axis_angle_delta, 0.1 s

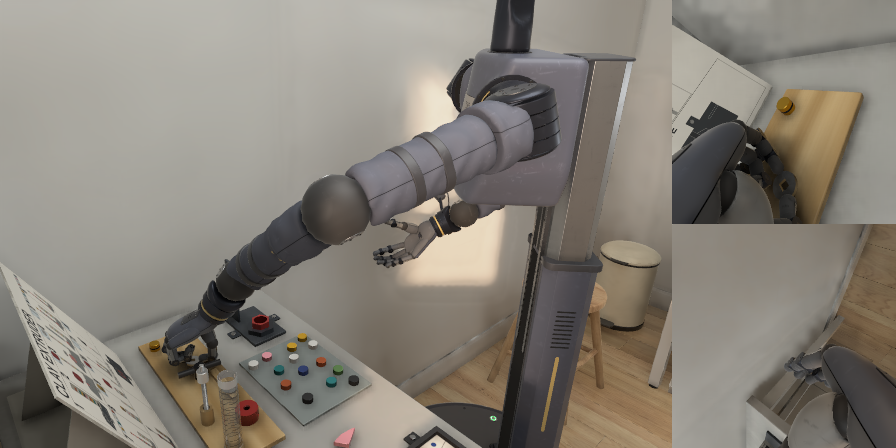R 272 -201 96, 94 32 11, 20 -25 -95, 96, tips 15 -12 123, 21 106 124, 4 106 125, -13 107 122, -28 104 102. L 638 243 6, 0 0 -100, -99 -10 0, 12, tips 17 -27 107, 17 -65 108, 6 -44 74, -10 -40 66, -21 -39 59. Base. Camera 279 1027 638, 9 -92 -38, -100 -10 0

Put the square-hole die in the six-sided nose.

right thumb: 0.0 0.0 0.0
left position: -0.1 -0.1 -0.2; rotation: 0.08 0.93 -0.35 0.1; gripper: 0.9; thumb: 0.0 -0.2 -0.1; index: 0.0 0.3 0.0; middle: 0.0 0.0 -0.2; ring: 0.0 -0.1 -0.2; little: 0.0 0.0 -0.1
base: 0.0 0.0 0.0
